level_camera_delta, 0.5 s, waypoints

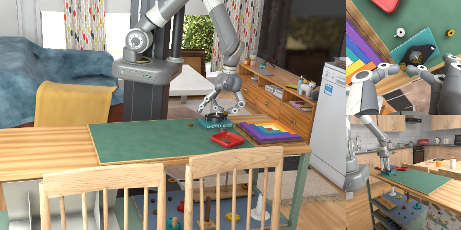R 259 588 1662, 0 100 0, -95 0 31, 13, tips 0 -20 158, 30 105 171, 0 16 160, -30 110 169. Base. Camera 1494, 2 35 94, 100 -6 0

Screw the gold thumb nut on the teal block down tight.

R501499499500377500502t500500500i500511493m500501500r500507494 B500500500
